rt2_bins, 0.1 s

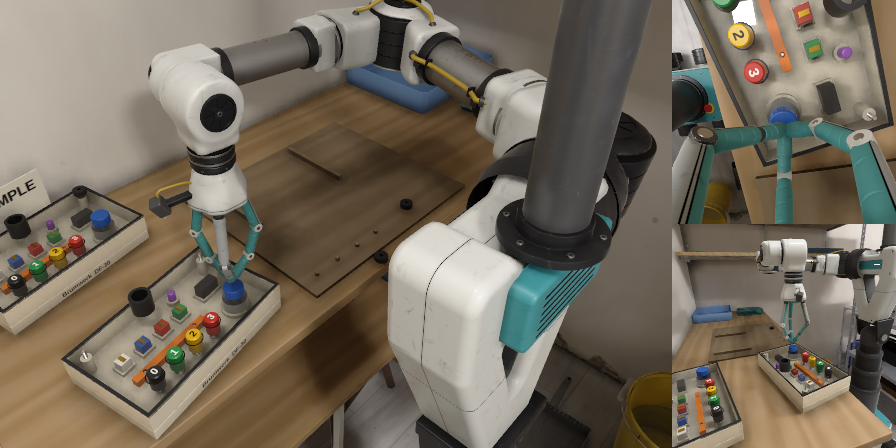R 419 44 96, 0 0 -100, 79 -61 0, 0, tips 0 -2 198, 3 4 199, -5 3 198. Base. Camera -127 376 711, 54 -55 -64, -71 -70 0

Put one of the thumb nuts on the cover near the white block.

0 128 128 128 128 128 128 184 128 128 128 128 128 128 128 128 128 128 128 128
